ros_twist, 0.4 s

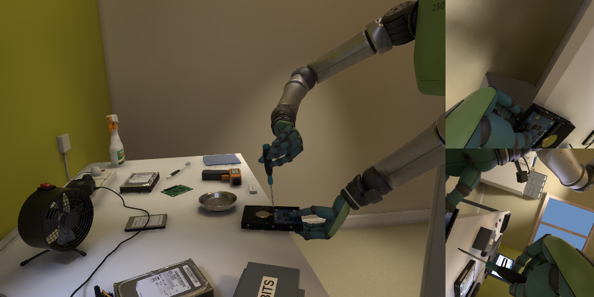R 590 -33 169, 85 40 -35, -39 92 11, 12, tips 11 28 126, 21 56 123, 2 54 121, -13 66 122, -27 70 109. L 527 -25 4, 84 -54 -6, -4 -18 98, 10, tips 16 -30 126, 22 -57 125, 4 -54 121, -12 -53 120, -28 -62 109. Camera 878 607 373, -25 -94 -24, -96 27 -4

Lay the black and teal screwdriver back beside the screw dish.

right_twist: {linear: {x: 0.045, y: -0.064, z: -0.002}, angular: {x: 0.21, y: 0.46, z: -0.88}}
right_gripper: {position: 0.000}
right_thumb: {thumb_x: 0.000, thumb_y: 0.000, thumb_z: 0.000}
right_index: {index_x: 0.000, index_y: 0.000, index_z: 0.000}
right_middle: {middle_x: 0.000, middle_y: 0.000, middle_z: 0.000}
right_ring: {ring_x: 0.000, ring_y: 0.000, ring_z: 0.000}
right_little: {little_x: 0.000, little_y: 0.000, little_z: 0.000}
left_twist: {linear: {x: 0.000, y: 0.000, z: 0.000}, angular: {x: 0.00, y: 0.00, z: 0.00}}
left_gripper: {position: 0.000}
left_thumb: {thumb_x: 0.000, thumb_y: 0.000, thumb_z: 0.000}
left_index: {index_x: 0.000, index_y: 0.000, index_z: 0.000}
left_middle: {middle_x: 0.000, middle_y: 0.000, middle_z: 0.000}
left_ring: {ring_x: 0.000, ring_y: 0.000, ring_z: 0.000}
left_little: {little_x: 0.000, little_y: 0.000, little_z: 0.000}
